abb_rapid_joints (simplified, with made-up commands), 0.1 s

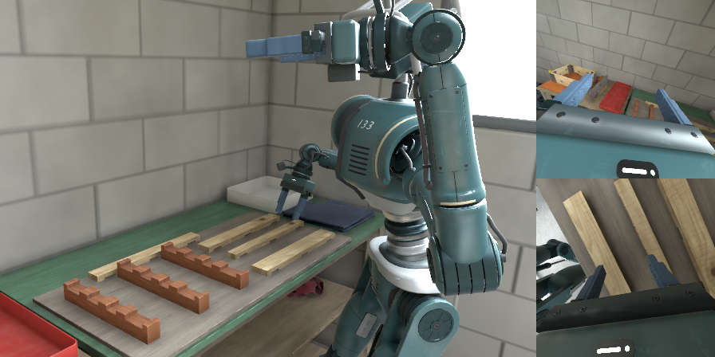R joints -49 31 45 140 -114 84 -33, 228 -368 130, 34 23 -91, 57 -82 0, 74. L joints 31 71 43 107 -79 83 -6, 372 440 637, 90 -43 -12, -44 -90 -5, 110. Torso joints 464. Base. Camera 434 1098 637, -9 -96 -26, -100 8 4
T_ROB_R: MoveAbsJ [-49.1,30.9,45.2,140.1,-113.8,84.0,-33.4], v10, fine, tool0;
T_ROB_R: g_MoveTo 73.8;
T_ROB_L: MoveAbsJ [30.8,70.8,42.8,106.5,-78.7,82.8,-6.0], v10, fine, tool0;
T_ROB_L: g_MoveTo 110.0;
Set_torso [464.4];
Set_base [0.0,0.0,0.0];

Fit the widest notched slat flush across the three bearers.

T_ROB_R: MoveAbsJ [-52.2,20.0,46.5,138.5,-110.8,83.8,-53.7], v500, fine, tool0;
T_ROB_L: MoveAbsJ [30.9,71.0,42.7,106.4,-78.6,82.6,-6.0], v20, fine, tool0;
Set_torso [463.5];
Set_base [0.0,0.2,0.0];
